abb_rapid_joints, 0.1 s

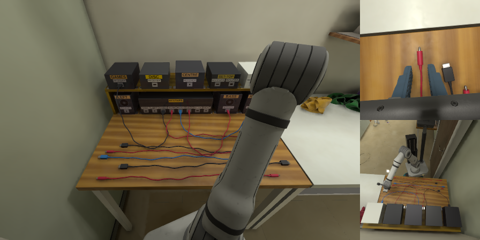R joints 52 22 105 -27 44 76, 340 -479 847, -13 -36 -93, -94 35 0, 25. Torso joints 319. Base. Head -21 41. Camera 2 119 1359, 70 -27 -66, -36 -93 0
MoveAbsJ [52.4,22.2,104.6,-27.1,44.2,76.2], vmax, fine, tool0;
g_MoveTo 24.8;
Set_torso [319.0];
Set_base [0.0,0.0,0.0];
Set_head [-21.2,41.0];

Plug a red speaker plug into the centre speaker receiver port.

MoveAbsJ [53.1,23.5,104.2,-27.6,43.2,76.7], vmax, fine, tool0;
Set_base [0.1,0.0,0.0];
